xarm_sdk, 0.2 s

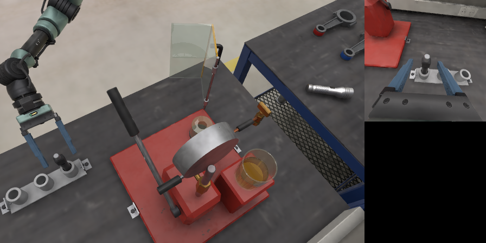R 408 -373 115, 82 0 -57, -1 -100 0, 66. Camera 777 -267 798, -37 31 -88, 54 84 7
arm.set_servo_cartesian([408.5, -373.4, 114.8, -180.0, -55.2, -0.3])
arm.set_gripper_position(698)

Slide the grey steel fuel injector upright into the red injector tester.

arm.set_servo_cartesian([423.8, -373.3, 105.0, -180.0, -55.1, -0.3])
arm.set_gripper_position(489)
